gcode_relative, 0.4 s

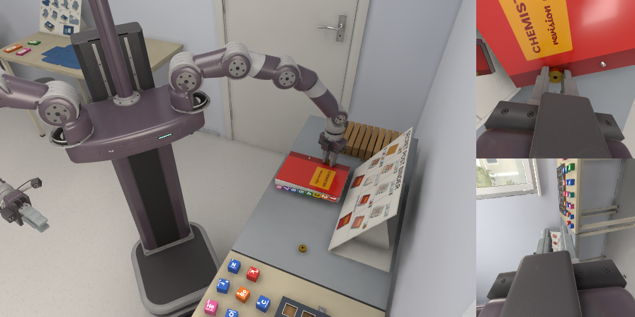R 220 -340 220, 81 56 -19, -9 -20 -98, 17. L 214 675 56, 0 0 -100, -97 -26 0, 25. Base. Camera 1051 -42 1016, -70 27 -66, 40 92 -5

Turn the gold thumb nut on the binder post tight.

T2 G91 G1 X0.1 Y0.3 Z0.1 A0.0 B0.0 C5.4 S14.9
